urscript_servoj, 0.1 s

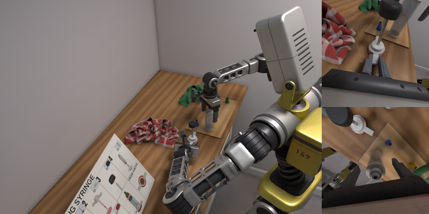R joints 86 20 -92 92 -93 87 -2, 439 -35 113, -1 0 -100, 96 -27 -1, 92. L joints 29 62 -64 113 -102 17 -27, 416 129 25, 45 -72 -53, -85 -53 0, 17. Torso joints 465. Base. Camera -256 816 1036, 62 -48 -62, -66 -75 -8
servoj([1.5023, 0.3429, -1.6043, 1.6101, -1.6317, 1.5196, -0.0294]) # right
rq_move(41) # right
servoj([0.5114, 1.0841, -1.1156, 1.9746, -1.7767, 0.3050, -0.4795]) # left
rq_move(216) # left
set_torso([0.465])
set_base([0.000, 0.000, 0.0000])

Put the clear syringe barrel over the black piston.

servoj([1.5051, 0.3379, -1.6078, 1.6089, -1.6343, 1.5242, -0.0252]) # right
rq_move(134) # right
servoj([0.5120, 1.0835, -1.1158, 1.9740, -1.7771, 0.3070, -0.4787]) # left
rq_move(255) # left
set_base([0.000, 0.000, 0.0004])
